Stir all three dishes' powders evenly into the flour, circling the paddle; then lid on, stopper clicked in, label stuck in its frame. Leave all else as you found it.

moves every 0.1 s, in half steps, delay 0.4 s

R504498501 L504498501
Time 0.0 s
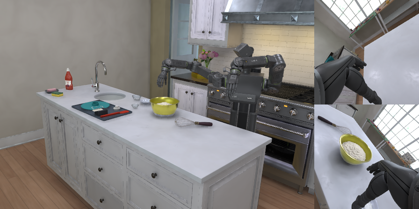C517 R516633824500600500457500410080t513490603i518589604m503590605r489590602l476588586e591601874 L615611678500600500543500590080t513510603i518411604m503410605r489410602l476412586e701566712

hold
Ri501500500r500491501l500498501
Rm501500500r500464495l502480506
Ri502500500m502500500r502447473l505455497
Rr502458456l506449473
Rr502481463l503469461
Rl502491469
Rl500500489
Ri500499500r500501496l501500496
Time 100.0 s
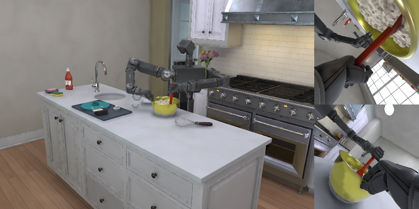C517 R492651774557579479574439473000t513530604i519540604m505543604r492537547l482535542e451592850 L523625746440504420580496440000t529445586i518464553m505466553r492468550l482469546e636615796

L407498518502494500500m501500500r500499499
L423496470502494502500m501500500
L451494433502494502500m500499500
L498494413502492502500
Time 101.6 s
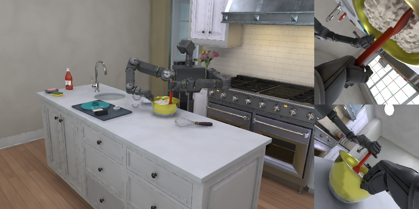C517 R492651775557579479574439473000t513530604i519540604m505543604r492537547l482535542e451592850 L524624755450503414586495450000t529445586i517465553m504466554r492468549l481469546e639620796

Li500501500l499495496
Li500499500
Li500499500
Lr500499499
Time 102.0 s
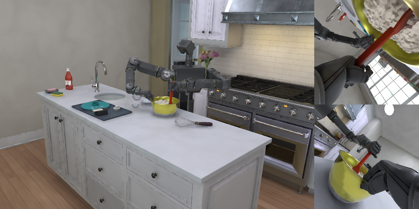C517 R492651774557579479574439473000t513530604i519540604m505543604r492537547l482535542e451592850 L524624755450503414586495449000t529445586i517465553m504466554r492468549l481469546e639620796

hold
hold
Li500500499
hold
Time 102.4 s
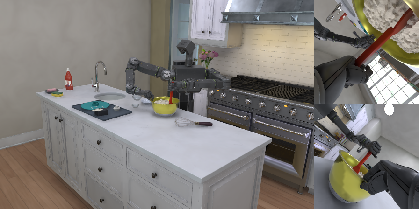C517 R492651774557579479574439473000t513530604i519540604m505543604r492537547l482535542e451592850 L524624755450503414586495449000t529445586i517464554m505466553r492468549l481469546e639620796

Lr500499500
hold
hold
Lm499500500
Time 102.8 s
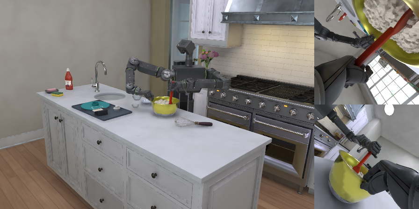C517 R492651775557579479574439473000t513530604i519540604m505543604r492537547l482535542e451592850 L524624755450503414586495449000t529445586i517465553m505466553r492468549l481469546e639620796

Lr500499499
hold
Li500501500
hold
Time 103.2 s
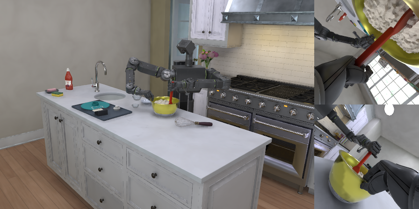C517 R492651775557579479574439473000t513530604i519540604m505543604r492537547l482535542e451592850 L524624755450503414586495449000t529445586i517465553m505466553r492468550l481469546e639620796

Lm501500500
Li500500499r499499499
hold
hold
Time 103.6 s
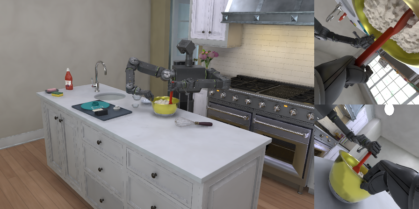C517 R492651775557579479574439473000t513530604i519540604m505543604r492537547l482535542e451592850 L524624755450503414586495449000t529445586i517465554m504466554r492468549l481469546e639620796

Ll499496495
hold
hold
Lm500499501r500499499
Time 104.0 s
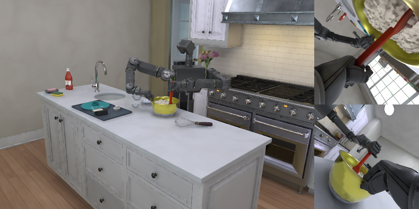C517 R492651775557579479574439473000t513530604i519540604m505543604r492537547l482535542e451592850 L524624755450503414586495449000t529445586i517465553m505466554r491468549l481469546e639620796

Li500499500
hold
hold
Lm499500499r500499499l500495495
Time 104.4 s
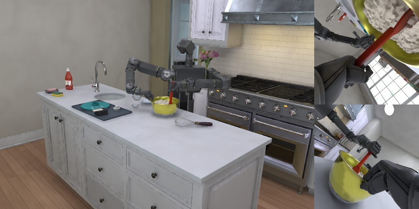C517 R492651774557579479574439473000t513530604i519540604m505543604r492537547l482535542e451592850 L524624755450503414586495449000t529445586i517465553m505466554r491468549l481469546e639620796

Li500500499
hold
hold
Ll499495496
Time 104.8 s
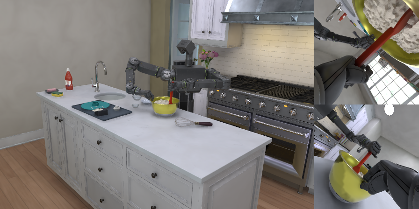C517 R492651775557579479574439473000t513530604i519540604m505543604r492537547l482535542e451592850 L524624755449503414586495449000t529445586i517465554m505466555r491468549l481469546e639620796

Lm501500499
Rt506520492i497489495m499490494 L501488504r500499500
Rt501503499i500498499m500498499 L501464504
Rt500499500i500501500m500501500 L501436504
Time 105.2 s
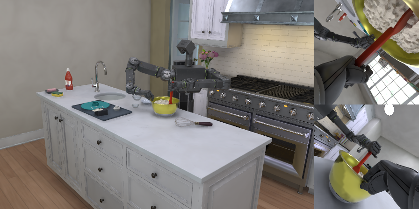C517 R492651774557579479574439473000t513530604i519540604m505543604r492537547l482535542e451592850 L524624755449503414586495449000t529445586i517465553m504466554r492468549l482469546e639620796

Rt500499500i498502500m500501500 L503416504
Rt500499500i499502500m500502500 L501404504
Rt500498500i500502500m500502500 L502400502
R495490505t500494500i500510500m500508500r500499502l500499501 L502400502r500499499
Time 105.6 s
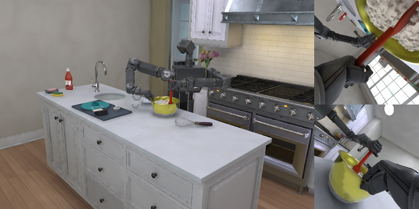C517 R492651774557579479574439473001t513529605i520540605m505544605r492537547l482535542e451592850 L524621755450503414586495449000t529445586i517465553m505466553r492468549l482469546e639618796

R480468511t500489499i500512500m500513500r500499503l500499504 L502408502m499500500
R466448516i500516500m500513500r500498506 L503426504
R457436520t500495500r500499503l500499505 L503454504
R461442517
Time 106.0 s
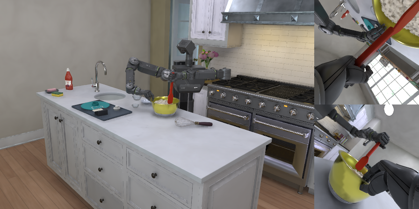C517 R492651774558579479574438473005t513527605i519543605m505546605r492537547l482535542e451592850 L524607755450503414586495449000t529445586i517465553m505466553r492468549l482469546e639602798

R476462511r500500502l501499503 Lm501499500
hold
hold
Ri501501500r500500502
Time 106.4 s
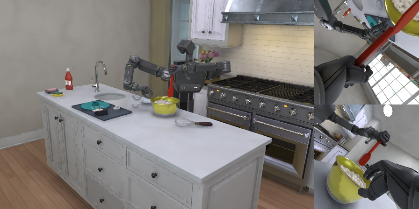C517 R486642777557579478574439473030t513517604i519560605m505561605r492535552l482533547e452588853 L524593755449503414586495449000t529445586i517465553m504466553r492468549l482469546e638589802

hold
hold
Rr500499501 L501504508512498500500
L500512512524498501500
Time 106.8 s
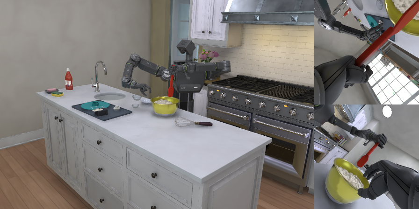C517 R483639778558579479574439473031t513517605i519561605m505561605r492534554l482532550e453585855 L524593755450503414586495449000t529445586i517465553m505466554r492468549l482469546e638588802

L502518518538496503500m499500500
L501524520546496502500
L501528522552496503500
L501534522554496503500i501500500
L501542522554496503500
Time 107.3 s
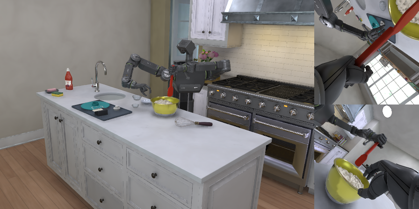C517 R484639778558579479574439473032t513517605i520562605m505561605r492534556l482532550e453585855 L524594756450511414587500450000t529445586i517465553m505466554r492468549l482469546e637587802

R505496505 L501548522554496503500
R524488513496490503500 L501556520554496503500m501500500
R547476526493480507500 L501562520554498503500i499500500r499499499
R572464538488470511500 L501570520554496503500
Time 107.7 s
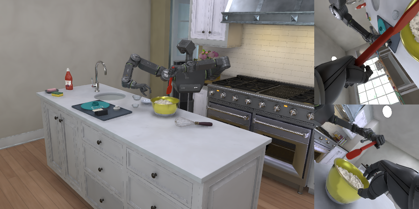C517 R484639778558579479574439473032t513517605i520562605m505561605r492533556l482532550e453585855 L524601760452537420588517455000t529445586i518465553m504466554r492468549l482469546e636581805

R587456546486466512500 L501576520554496503500
R594452551484462514500 L503586521554496503500
R596450551484460514500 L504592519552496503500e467512492
R594452551484460514500 L502596518552496503500r500499499e477532479
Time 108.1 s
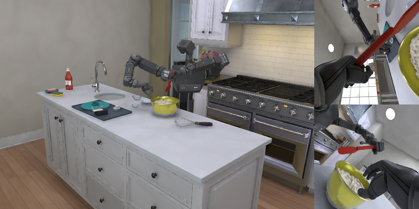C517 R488637780557580481577440480032t513517605i520562605m505561605r492533556l483532550e454584856 L523612763453560436588532465000t529445586i518465553m505466554r491468549l482469546e633576808

R590454548486462512500 L502594518548498502500l499496495e481544473
R577462541488468511500 L502578514540498501500e485542476
R560470532491476507500 L502558512530498500500m499500500e491536481
R536482521494486503500 L501532508518498500500e493522489
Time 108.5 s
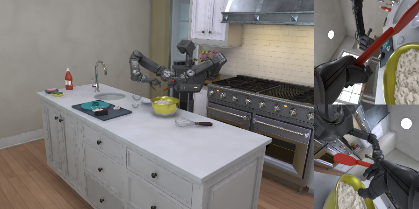C517 R505629789553583486584447504032t513517605i520562605m505561605r492533556l483532550e457578859 L523628767453577458588543480000t529445586i517465554m505466554r491468549l481469546e628575808

L501514506
Lm500500499
Lr500498500
hold
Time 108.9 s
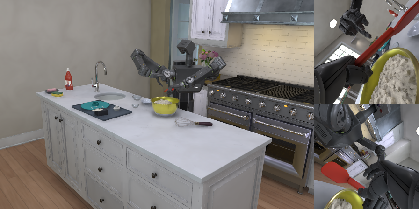C517 R517623795550586489585454523032t513517605i520562605m505561605r492533556l482532550e459574860 L523642770453585477588547493000t529445586i517465554m504466554r491469549l481469546e626582804

R504502503500498500500 Li500499499
R510516503500496498500 Lr500499499
R516534504
R522548503499496496500 Lm501499500l500495496
R524552501498496498500
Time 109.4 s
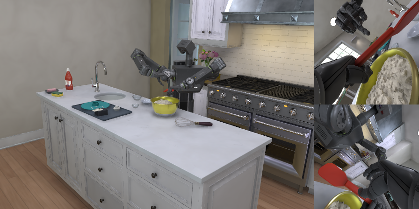C517 R518623796550586489585454525032t513517605i520562605m505561605r492533556l483532550e460574860 L523643770453585478588547494000t529445586i517465554m504467553r491468549l481469546e626584803

R524546499
R522536499500498500500 Lr500499499
R516520500 Li501500499
R508508503
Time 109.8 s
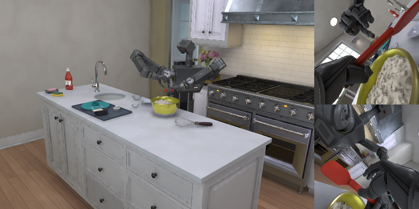C517 R520628796551585491584452527032t513517605i520562605m505561605r492533556l483532550e458577857 L523643770453585478588547494000t529445586i517464553m504466553r492468549l481469546e626584803

hold
Lm499500500
hold
Rt500503500i500499500m500498500
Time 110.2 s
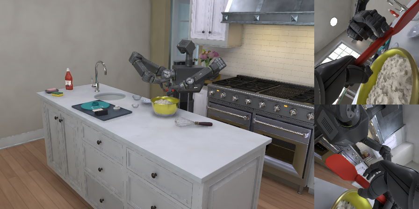C517 R524635795552585492583452528032t513517605i520562605m505561605r492533556l483532550e456581852 L523643770453585478588547494000t529445586i517464553m505466554r492468549l482469546e626584803

Rt500509500i500493500m500492500 Li499500500
Rt500504500i500494501m500495501
Rt500509498i499496500m500496499r500500499l500501500
Rt500501500i500499500m500498500r499500500
Rt500503500i500495500m500496500
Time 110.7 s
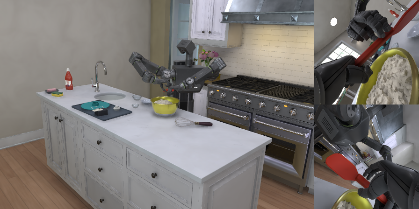C517 R524635796552585491583452528031t513517605i520562605m505561605r492533556l483532550e456581852 L523643770453585478588547494000t529445586i518465553m504466554r492468549l482469546e626584803

Rt500503499i500497499m500498499
Rt502517494i499491497m499492496r500500498l500500499
Rt503528488i498487495m499487494l500500498 Lm501500500
Rt503528487i498486495m499486494r501500497
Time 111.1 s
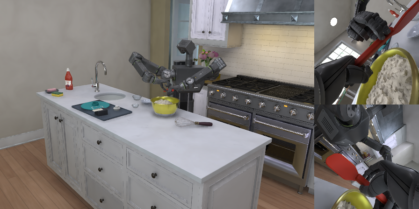C517 R524635796552585491583452528017t513525604i520556605m505555605r491533555l482533550e456581852 L523643770453585478588547494000t529445586i517465553m504466554r492468549l482469546e626584803

Rt503529486i498485494m499485493l501500498
Rr500500498l501501498
Rt503527488i497486495m500486494r500500498 Li501500500
Rt503525488i497487495m501487494r500500498l500500498
Rt503523490i498488496m501488495r500500498l500500498 Lr499500500l500499500
